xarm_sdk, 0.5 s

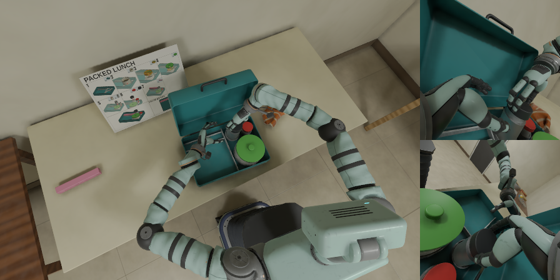R 588 15 906, 0 1 -100, -20 98 1, 53, tips 13 9 105, 17 75 107, 4 74 105. L 584 109 911, 7 -92 -37, -99 -4 -9, 70, tips 13 2 104, 18 -80 106, 4 -80 106. Base. Camera 286 297 1823, 29 -15 -95, -33 -94 5
right.set_servo_cartesian([588.2, 15.3, 905.8, 179.7, -0.1, -168.7])
right.set_gripper_position(556)
right.move_thumb(12.8, 9.1, 104.5)
right.move_index(16.6, 74.7, 107.1)
right.move_middle(3.6, 74.2, 105.5)
left.set_servo_cartesian([584.1, 108.8, 910.8, -166.1, -67.3, -100.7])
left.set_gripper_position(735)
left.move_thumb(12.8, 1.9, 104.4)
left.move_index(17.9, -80.3, 105.6)
left.move_middle(3.7, -80.4, 105.5)
base.move(0.0, 0.0, 0.0)

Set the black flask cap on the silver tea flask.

right.set_servo_cartesian([588.3, 15.4, 895.2, 179.7, -0.1, -168.7])
right.set_gripper_position(396)
right.move_thumb(13.5, 40.1, 96.7)
right.move_index(16.6, 60.7, 107.1)
right.move_middle(4.8, 56.2, 102.4)
left.set_servo_cartesian([584.1, 108.8, 910.7, -166.1, -67.3, -100.7])
left.set_gripper_position(732)
left.move_thumb(12.9, 1.6, 104.3)
left.move_index(17.9, -80.5, 105.6)
left.move_middle(3.7, -80.6, 105.5)
base.move(0.0, -0.2, 0.0)
